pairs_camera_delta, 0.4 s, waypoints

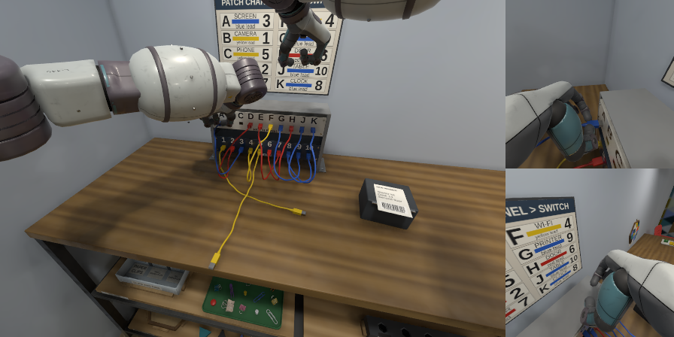R 129 -297 595, -13 40 91, 97 -15 21, 14, tips 24 34 133, 26 82 135, 9 55 92. L -121 -152 727, 2 41 91, 100 7 -6, 1, tips 26 -41 133, 29 -70 136, 9 -55 78. Base. Head -5 34. Camera 456, 0 -83 -56

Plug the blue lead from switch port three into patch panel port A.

R: position x=+0 y=+0 z=+0 grip=+1 thumb thumb_x=+1 thumb_y=-1 thumb_z=+0 index index_x=+0 index_y=+0 index_z=+0 middle middle_x=+0 middle_y=+0 middle_z=+0 | L: position x=+2 y=-4 z=+12 rotation rx=+0.0 ry=+0.1 rz=+0.0 grip=-1 thumb thumb_x=+3 thumb_y=-21 thumb_z=-11 index index_x=+3 index_y=+21 index_z=-14 middle middle_x=+0 middle_y=+0 middle_z=+1 | base forward=+0 left=+0 turn_left=+0.0 | head pan=+0.1 tilt=+0.0
